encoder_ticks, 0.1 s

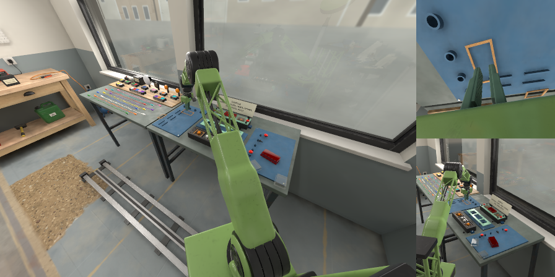R joints -2 53 68 5 57 132, 1067 53 862, 4 7 -100, -74 68 2, 15. Torso joints 546. Base. Head -16 42. Camera 20 172 1474, 71 -20 -67, -28 -96 0
2024,2655,2820,2100,2692,3553,15,546,0,0,2048,1866,2527

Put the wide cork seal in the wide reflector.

2025,2657,2814,2099,2691,3562,15,546,0,0,2048,1865,2527
